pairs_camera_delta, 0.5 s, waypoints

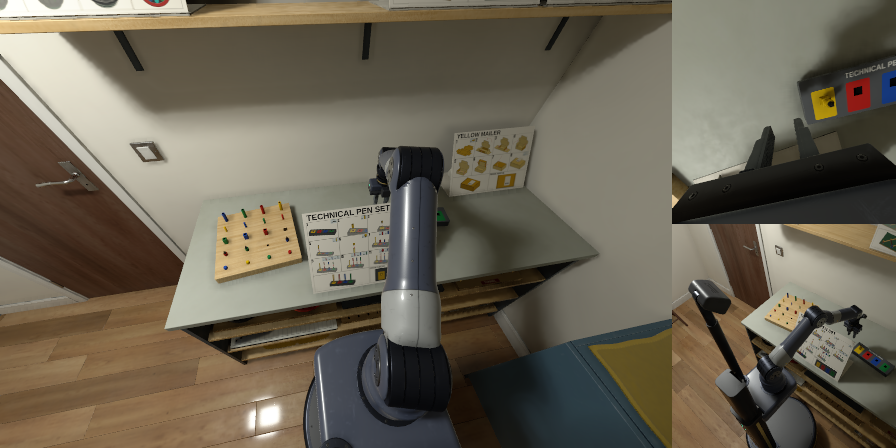R 186 -87 942, 1 62 78, 100 -7 5, 30. Base. Head -9 49. Camera 1598, 0 -65 -76

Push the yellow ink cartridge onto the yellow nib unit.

position x=-197 y=+17 z=-11 rotation rx=+4.7 ry=-4.5 rz=-3.9 | base forward=+0 left=+0 turn_left=+0.0
